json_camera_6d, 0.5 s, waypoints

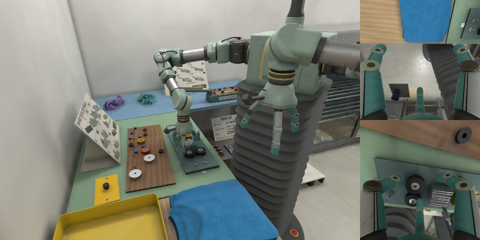R 23 133 1052, 4 89 46, 8 -46 88, 75, tips 0 -45 147, 39 23 147, -40 23 147. L 257 37 591, 4 89 46, -72 -29 63, 142, tips 0 82 147, 71 -41 147, -71 -41 147. Base. Camera 674, -4 -89 -46
{"right": {"position": [0.023, 0.133, 1.052], "rotation": [-0.996, -0.003, 0.093, 0.084, -0.461, 0.883], "gripper": 0.075, "thumb": [0.000, -0.045, 0.147], "index": [0.039, 0.023, 0.147], "middle": [-0.040, 0.023, 0.147]}, "left": {"position": [0.257, 0.037, 0.591], "rotation": [-0.692, 0.357, -0.627, -0.720, -0.291, 0.630], "gripper": 0.142, "thumb": [0.000, 0.082, 0.147], "index": [0.071, -0.041, 0.147], "middle": [-0.071, -0.041, 0.147]}, "base": [0.000, 0.000, 0.000]}

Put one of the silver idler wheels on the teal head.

{"right": {"position": [-0.152, 0.162, 1.041], "rotation": [-0.987, -0.038, 0.154, 0.154, -0.463, 0.873], "gripper": 0.076, "thumb": [0.000, -0.046, 0.147], "index": [0.040, 0.023, 0.147], "middle": [-0.041, 0.023, 0.147]}, "left": {"position": [0.256, 0.037, 0.591], "rotation": [-0.692, 0.356, -0.628, -0.721, -0.291, 0.629], "gripper": 0.142, "thumb": [0.000, 0.082, 0.147], "index": [0.071, -0.041, 0.147], "middle": [-0.071, -0.041, 0.147]}, "base": [0.000, 0.000, 0.000]}
